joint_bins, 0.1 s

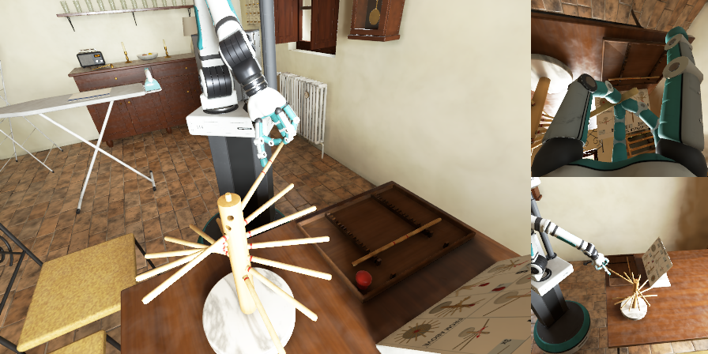R joints -34 0 126 31 40 -72, 397 329 286, 5 43 -90, 7 90 43, 5, tips 0 -10 131, 94 -30 144, 6 9 132, -6 9 132, -89 -29 145. Torso joints 653. Base. Camera 1008 452 589, -80 -24 -55, -24 97 -7

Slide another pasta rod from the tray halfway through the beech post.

130 130 125 128 129 127 0 128 128 128 128 128 128 128 128 128 128 128 128 128 128 128 128 128 128 128
